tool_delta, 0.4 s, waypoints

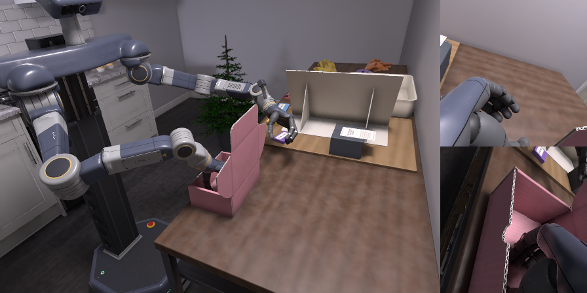R -52 567 719, 2 99 -11, 75 6 66, 36, tips 15 21 124, 21 71 125, 4 73 125, -13 73 122, -27 75 110. L 172 461 853, -29 49 -82, -94 0 34, 36, tips 15 -21 124, 21 -72 125, 4 -72 125, -12 -73 121, -28 -75 109. Base. Camera 587, -4 49 87, 100 8 0

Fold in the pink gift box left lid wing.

R500499505501500500504t501499501i501508501r500500500l500501500 L520491538510507494499t499500500m500500500l500500499 B500500500
